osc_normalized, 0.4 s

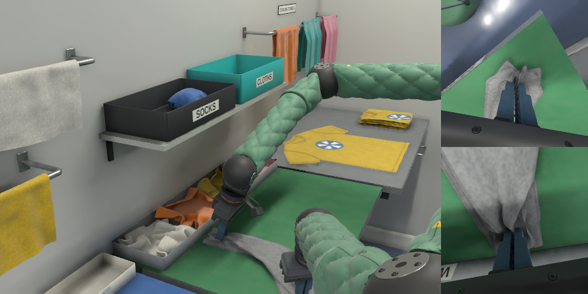R 744 179 18, 27 0 -96, -5 100 -1, 2. L 464 310 18, 19 -25 -95, 79 61 -1, 4. Base. Camera 207 1148 684, 46 -82 -34, -88 -48 -1

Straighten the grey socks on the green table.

[0.003, -0.003, 0.000, 0.000, 0.000, 0.000, 0.19, 0.003, 0.001, 0.000, -0.005, -0.008, 0.000, 0.13, 0.000, 0.000, 0.000]
